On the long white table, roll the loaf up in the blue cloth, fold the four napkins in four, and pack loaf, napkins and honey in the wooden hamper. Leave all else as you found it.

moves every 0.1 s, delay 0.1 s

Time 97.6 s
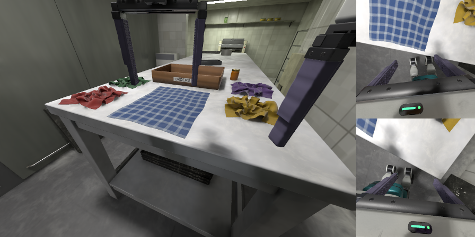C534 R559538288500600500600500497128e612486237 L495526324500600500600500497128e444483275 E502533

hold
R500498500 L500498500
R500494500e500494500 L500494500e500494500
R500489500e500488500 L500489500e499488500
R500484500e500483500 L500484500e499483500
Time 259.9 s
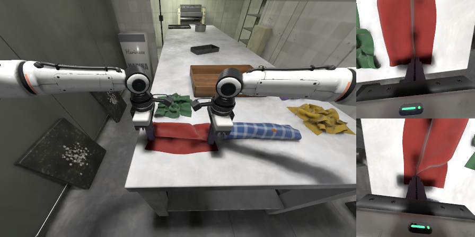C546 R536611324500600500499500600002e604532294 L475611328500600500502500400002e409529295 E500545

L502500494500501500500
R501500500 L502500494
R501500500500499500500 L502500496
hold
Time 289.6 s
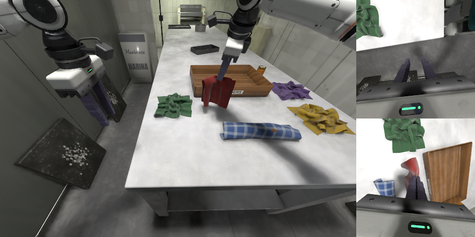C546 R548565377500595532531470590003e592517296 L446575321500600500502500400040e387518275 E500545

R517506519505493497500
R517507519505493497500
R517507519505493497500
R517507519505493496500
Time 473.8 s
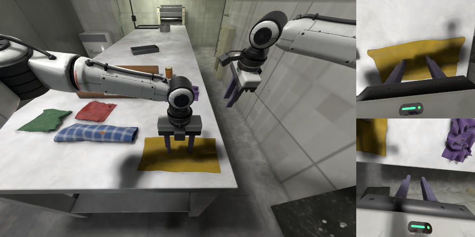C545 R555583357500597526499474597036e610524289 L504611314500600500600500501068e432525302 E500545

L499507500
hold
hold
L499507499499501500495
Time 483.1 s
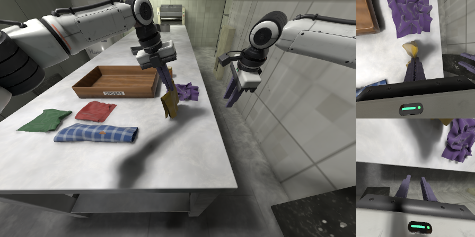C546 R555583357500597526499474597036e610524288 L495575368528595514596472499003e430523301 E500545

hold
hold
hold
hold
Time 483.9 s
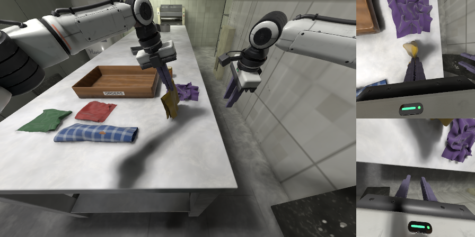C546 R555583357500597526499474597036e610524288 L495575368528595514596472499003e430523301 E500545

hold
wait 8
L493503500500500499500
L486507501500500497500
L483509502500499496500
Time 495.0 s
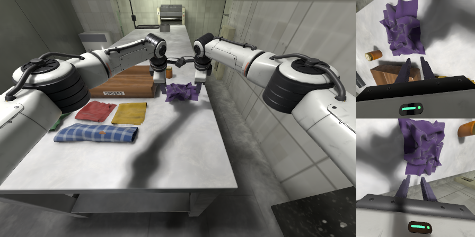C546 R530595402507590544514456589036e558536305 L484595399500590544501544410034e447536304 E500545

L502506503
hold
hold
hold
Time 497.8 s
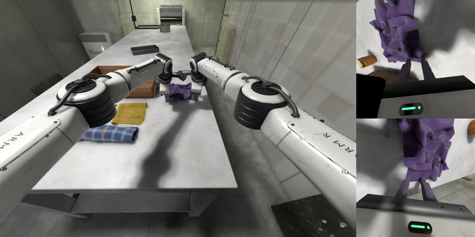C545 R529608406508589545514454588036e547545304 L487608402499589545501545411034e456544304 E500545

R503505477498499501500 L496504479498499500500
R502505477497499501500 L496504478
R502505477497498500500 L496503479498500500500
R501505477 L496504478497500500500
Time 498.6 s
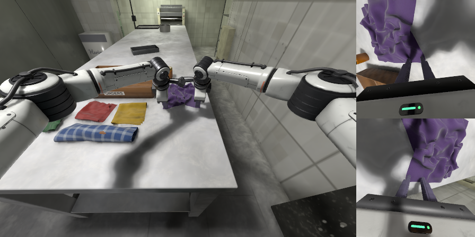C545 R529608388505590543511456589036e577540305 L485608385499590543503543410033e432541304 E500545

R503505477497499500500 L496504479
R502505477498499500500 L496504479498499500500
R502504477498499500500 L496504478498499500500
R502504477497499500500 L496504478497499501500
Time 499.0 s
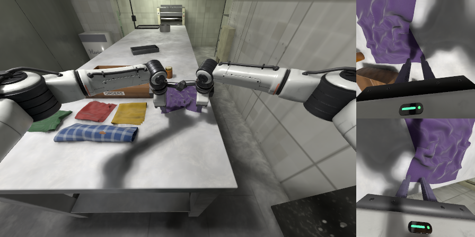C545 R530608379504591542510458590036e585539303 L483608376499591542503542409033e425540302 E500545

R502505478497498500500 L496504479
R502505478 L497504479498500500500
R502505477498499500500 L496504478498499500500
R502505477497499500500 L496504478497499500500
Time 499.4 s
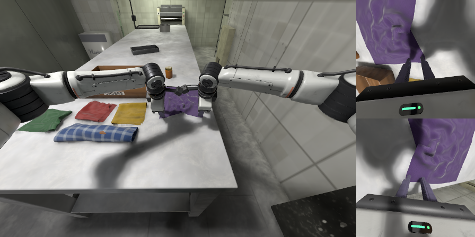C545 R531608369503592540508460591036e591538301 L482609367498592540504540408033e420539301 E500545

R502505477 L496504479
R502505477497499500500 L496504479498500500500
R502504477 L496504478498499500500
R502504477498499500500 L496504478497499500500
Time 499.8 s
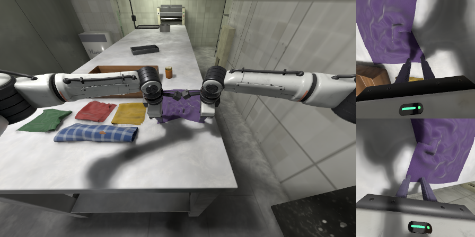C545 R531609360502592538507462592036e596538299 L481609358498592538505538408033e415539299 E500545

R502504477498498500500 L497504478
R502504477 L497503479498500501500
R502504477497499500500 L496503479498499501500
R502504479 L496503480498499500500
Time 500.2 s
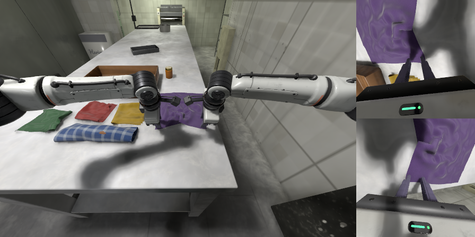C545 R532609350501593537505463593036e600538297 L479609349498593536505536407034e411539297 E500545

R501504486 L497503487
L499503495
L500503499
hold
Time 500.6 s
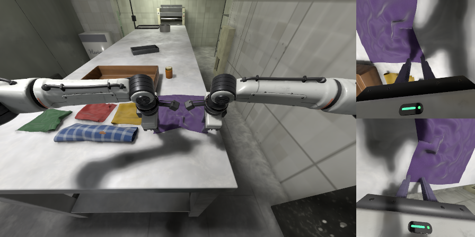C545 R532609345501594535505465593036e602538296 L478609344498594535506535407034e409539296 E500545

R501503499499500499500 L500503499499500500500
R502502499496500499500 L500501499496500500500
R502501499493501500500 L500500499492500500500
R501502499491501500500 L501500500491500500500
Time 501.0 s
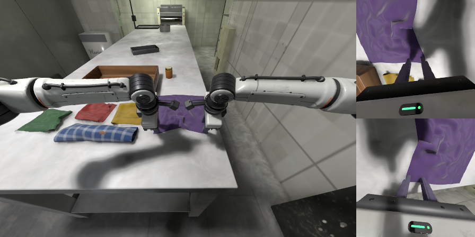C545 R533609344502594533504467594036e602538296 L478609343498595533506533406034e409539296 E500545

R500502499490501500500 L501502499491500499500
R499502499490501501500 L501503498491500499500
R499503499491501501500 L501503499490500499500
R499504499491501501500 L501503499490500500500
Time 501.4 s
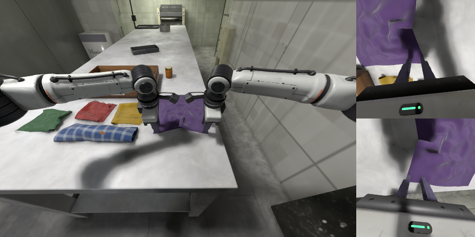C546 R533610344502598518506481598036e599538298 L479610343499598519506519402034e412539298 E500545

R499503499491501501500 L500503498491500500500
R500503499490501501500 L500502499491500499500
R499503500491501501500 L501502499491500499500
R500502500495501500500
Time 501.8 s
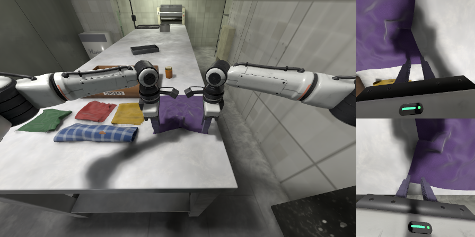C546 R532611343500600504508496600036e595540299 L479611342500600504506504400034e416541299 E500545

L500501499498500500500
R500501499500500500497
hold
hold
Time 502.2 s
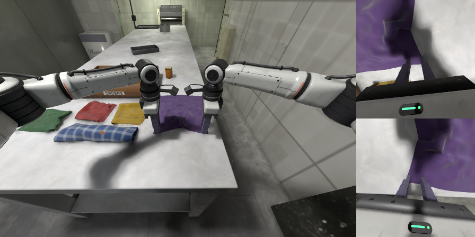C546 R532611343500600499509501600036e594540300 L479611342500600499506499400034e417542300 E500545

R500501500500500500508
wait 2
L500501501
R500503500 L500502501
L500503500
R500504500 L500504500
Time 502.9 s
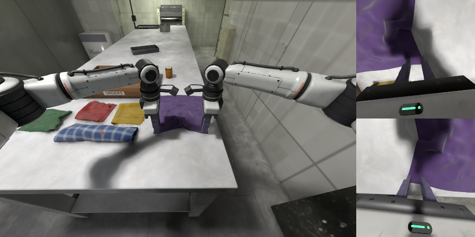C546 R532611343500600500509500600034e594540300 L479611342500600499507499400034e417542300 E500545

L500505500
R500505500
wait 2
L500504500
hold
R501505500499500500494 L500504500499500500495
R501505501
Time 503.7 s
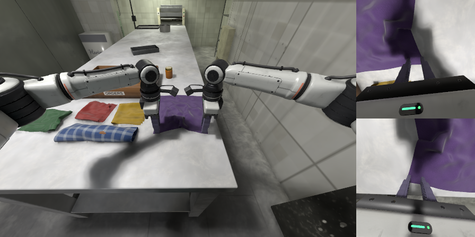C545 R532611343500600500509500600034e594540300 L479611342500600499507499400034e417542300 E500545

L500505501
hold
L500504500
hold
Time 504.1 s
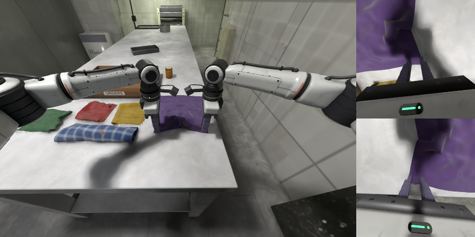C545 R532611344500600500509500600028e594541301 L479611343500600499507499400029e417542300 E500545

R500505500499500500495 L500505500500500500495
R500505501 L500505501
hold
L500504500
R501505501500500500495 L500504500499500500495
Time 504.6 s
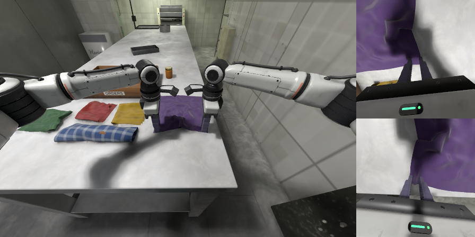C545 R532611344500600500509500600023e593541301 L479611343500600500507500400024e417542300 E500545

L500505501
hold
hold
R500505501499500499495 L500504501499500500494
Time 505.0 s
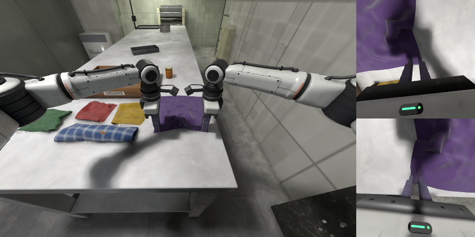C545 R532611344500600500508500600019e594541301 L479611343500600500507500400019e418542300 E500545

hold
R501506501 L500505500
hold
R501505501500500500496 L500505501500500500496
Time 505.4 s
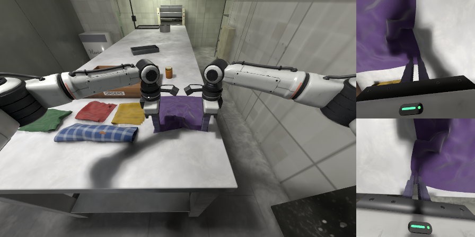C545 R532611344501600500508500600014e593541301 L479611343500600499507499400014e418542300 E500545

hold
R501505501
L500504501
R501505501499501500497 L500504501499500500497
R501505502 L500505501
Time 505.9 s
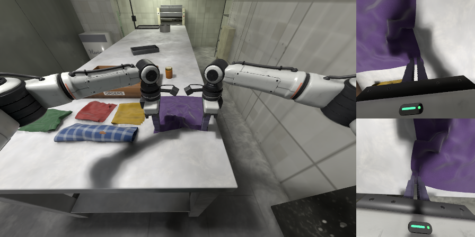C545 R532611344500600500508500600010e593541301 L479611343500600500507500400010e418542300 E500545

R501505501500500500504 L500505500500500500504
hold
R501505501500500500495 L500505501499500500495
R501506502 L500504501
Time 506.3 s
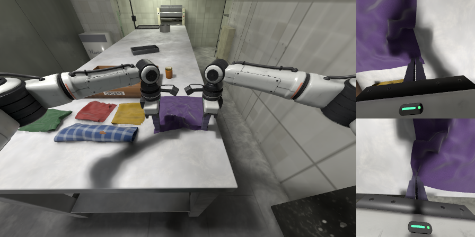C545 R532611344500600500508500600004e593541301 L479611343500600500507500400005e418542300 E500545

hold
R501505501 L500505501
hold
hold
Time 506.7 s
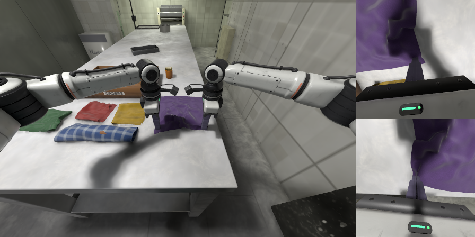C545 R532611345500600500508500600002e593541301 L479611343500600499507499400000e418542300 E500545

L500504500
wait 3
L500500501500501500500
L500500501500502500510
L500499501500502500507
L500497500500501500523
hold
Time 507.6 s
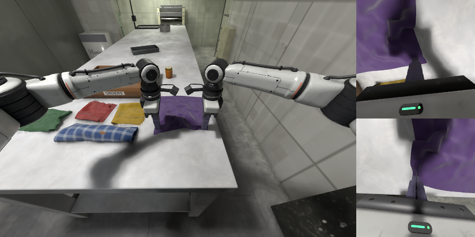C545 R532611344500600500508500600002e593541301 L479611343500600499505499400000e418542300 E500545

hold
hold
hold
hold
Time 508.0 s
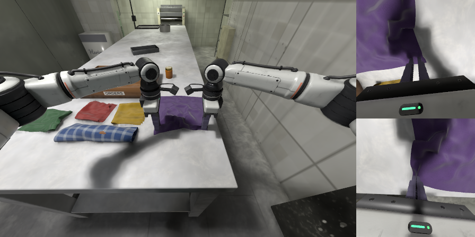C545 R532611344500600500508500600002e593541301 L479610343500600500505500400023e418541300 E500545

L500500501500500500519
hold
hold
L500501500
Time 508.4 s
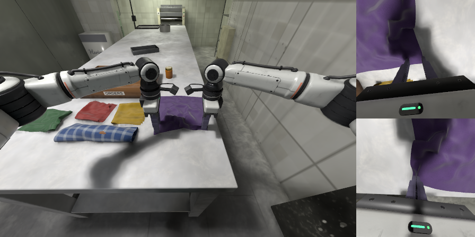C545 R532611344500600500508500600002e593541301 L479610343500600500505500400042e418541300 E500545

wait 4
L500501501
L500502501
L500503501
L500504501
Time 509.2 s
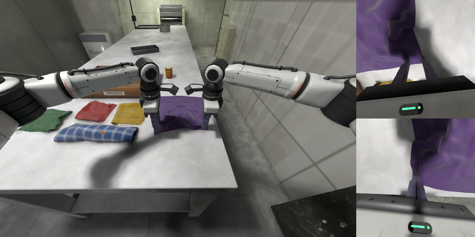C545 R532611344500600500508500600002e593541301 L479610343500600500505500400042e418542300 E500545

L500504501
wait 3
L500502500
L500504500
hold
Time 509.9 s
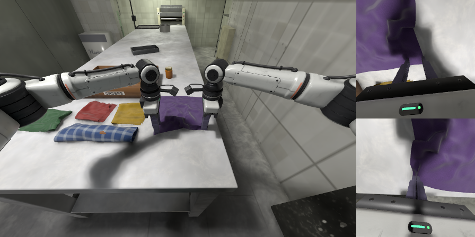C545 R532611345500600500508500600002e593541301 L479611343500600500505500400042e418542300 E500545

L500505500
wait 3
L500506500
L500506500500500500494
hold
L500505501
hold
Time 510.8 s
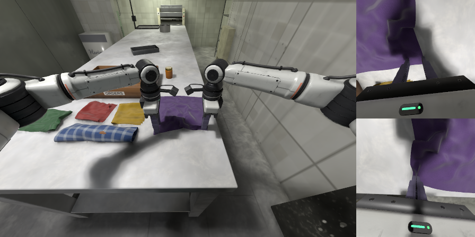C545 R532611345500600500508500600002e593541301 L479611344500600500505500400042e418542300 E500545

L500506500
L500506500
L500506500500500500495
hold
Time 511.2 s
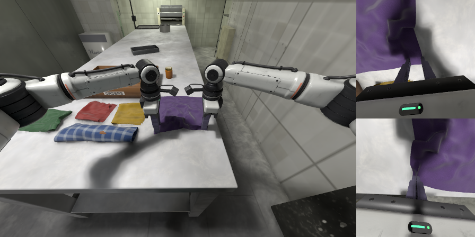C545 R532611345500600500508500600002e593541301 L479611344500600500505500400032e418542300 E500545

L500505501
hold
L500506501500500500495
hold
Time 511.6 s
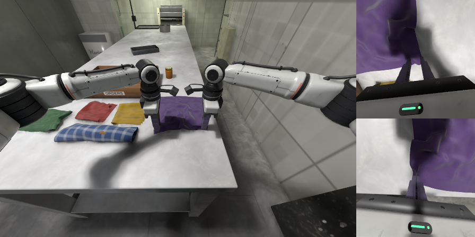C545 R532611345500600500508500600002e593541301 L479611344500600500505500400027e418542300 E500545

hold
L500505501
L500505501499500500495
L500506501
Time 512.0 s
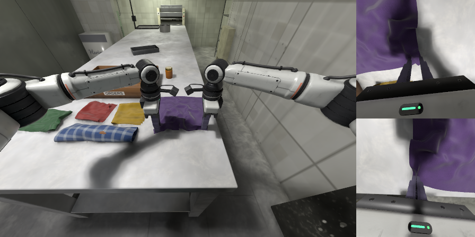C545 R532611345500600500508500600002e593541301 L479611344500600500504500400022e418542300 E500545

hold
hold
L500506501500500500496
hold
hold
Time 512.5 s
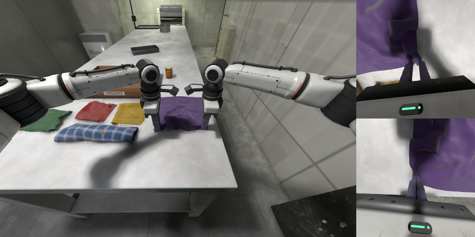C545 R532611345500600500508500600002e593541301 L479611344500600500504500400019e418542300 E500545

hold
L500506501500500500494
hold
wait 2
L500506501499500500496
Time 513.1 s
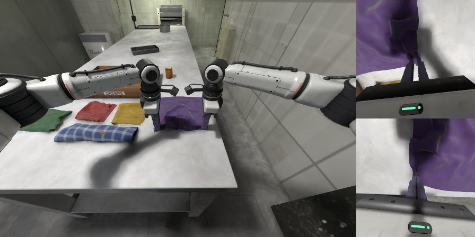C545 R532611345500600500508500600002e593541301 L479611344500600500505500400013e418542300 E500545

hold
L499507501500500500500
hold
L499507501500500500497
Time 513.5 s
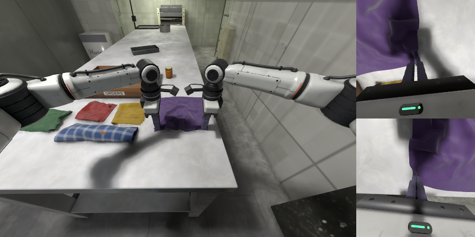C545 R532611345500600500508500600002e593541301 L479611344500600500504500400009e418542301 E500545

L500506501
L499506501500500500504
hold
L499506501499500500495
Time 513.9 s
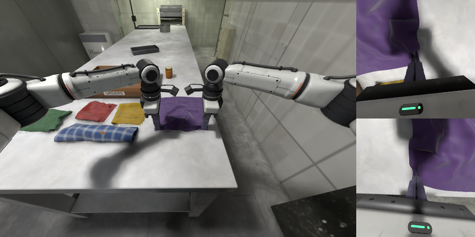C545 R532611345500600500508500600002e593541301 L479611344500600500504500400003e418542300 E500545

hold
L500506501
hold
hold
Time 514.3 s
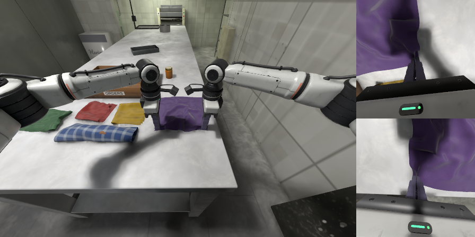C545 R532611345500600500508500600002e593541301 L479611344500600500504500400002e418542301 E500545

L499507501
hold
L499506501
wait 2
R501494500499498499500 L499495500500500501500
R501483499499496499500 L498484499
R500475497500496500500 L498476497501500500500
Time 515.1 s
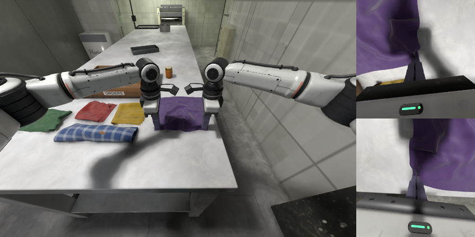C546 R533609344501600499506501600002e593540300 L479610343499600500504500400002e418542300 E500545

R501474494501497500500 L497475494
R502476494501498500500 L497475493501500500500
R502477493501499500500 L498476493501500500500
R503476492501499500500 L497476492501501500500
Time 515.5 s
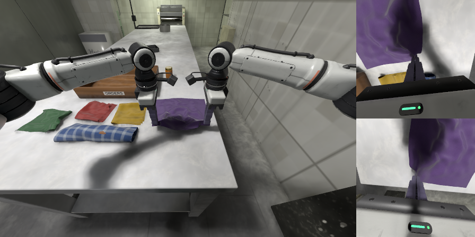C546 R533598342500600501502499600002e595536299 L478598341500600502505502400002e415537299 E500545

R503476492501499500500 L496477492501501500500
R502476492501499500500e505485495 L496477492e494485496
R503477492501500500500 L497477492501500500500
R503477492502500500500 L497476492502501501500
